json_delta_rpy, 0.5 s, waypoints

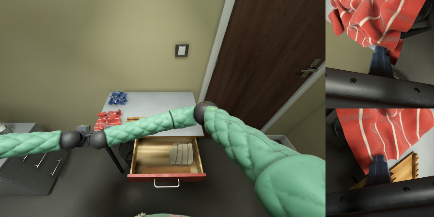R 596 288 817, 65 -1 -76, 76 0 65, 0. L 594 431 817, 64 0 -76, -76 0 -64, 0. Base. Head 0 46. Camera 142 8 1517, 69 0 -72, 0 -100 1

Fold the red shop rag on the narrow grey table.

{"right": {"position": {"x": -8.0, "y": 0.0, "z": -1.5}, "rotation": {"roll": 0.0, "pitch": 0.2, "yaw": 0.0}}, "left": {"position": {"x": -5.8, "y": -0.5, "z": -0.6}, "rotation": {"roll": -0.1, "pitch": 0.1, "yaw": 0.0}}}
